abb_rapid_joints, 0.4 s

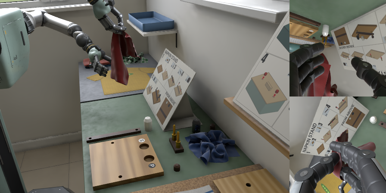R joints 153 2 -119 103 -52 21 -26, 548 61 446, 56 8 -82, -61 -63 -48, 0, tips 0 -6 145, 23 -4 144, 0 9 150, -23 -4 144. L joints 110 95 -127 136 -22 -3 -15, 471 227 213, 57 -60 -55, 72 69 0, 46, tips 0 33 145, 23 -31 147, 0 -31 146, -23 -31 147. Torso joints 730. Base. Camera 561 -1077 662, 6 90 -43, 99 -9 -6
T_ROB_R: MoveAbsJ [153.0,1.8,-119.0,103.4,-51.5,20.5,-26.5], vmax, fine, tool0;
T_ROB_R: g_MoveTo 0.0;
T_ROB_R: Set_thumb [0.0,-5.7,145.0];
T_ROB_R: Set_index [23.0,-3.6,144.2];
T_ROB_R: Set_middle [0.0,9.3,149.6];
T_ROB_R: Set_ring [-23.0,-3.9,144.5];
T_ROB_L: MoveAbsJ [109.5,94.6,-127.2,136.4,-22.4,-3.3,-14.7], vmax, fine, tool0;
T_ROB_L: g_MoveTo 46.0;
T_ROB_L: Set_thumb [0.0,32.6,145.1];
T_ROB_L: Set_index [23.0,-31.1,146.8];
T_ROB_L: Set_middle [0.0,-31.0,146.4];
T_ROB_L: Set_ring [-23.0,-30.6,146.8];
Set_torso [730.0];
Set_base [0.0,0.0,0.0];

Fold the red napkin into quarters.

T_ROB_R: MoveAbsJ [149.6,1.3,-119.4,105.1,-50.7,17.9,-25.4], vmax, fine, tool0;
T_ROB_R: Set_thumb [0.0,5.6,139.4];
T_ROB_R: Set_index [23.0,-3.2,144.9];
T_ROB_R: Set_middle [0.0,-5.3,143.6];
T_ROB_R: Set_ring [-23.0,-4.7,144.1];
T_ROB_L: MoveAbsJ [106.0,93.9,-130.7,134.6,-14.9,-1.8,-19.8], vmax, fine, tool0;
T_ROB_L: g_MoveTo 46.3;
T_ROB_L: Set_thumb [0.0,32.4,144.9];
T_ROB_L: Set_index [23.0,-31.2,146.8];
T_ROB_L: Set_middle [0.0,-31.1,146.3];
T_ROB_L: Set_ring [-23.0,-30.7,146.8];
